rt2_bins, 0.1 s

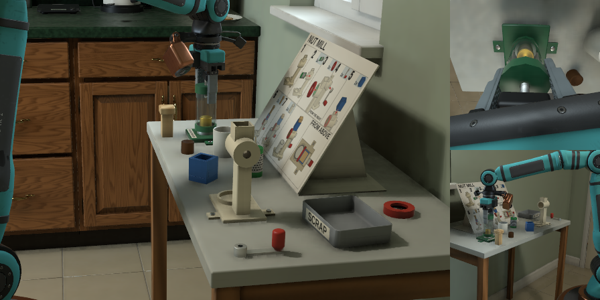R 462 515 107, 0 0 -100, 51 -86 0, 54. Camera 624 -1289 541, -6 95 -30, 100 7 3

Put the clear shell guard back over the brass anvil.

0 128 128 128 128 128 128 149
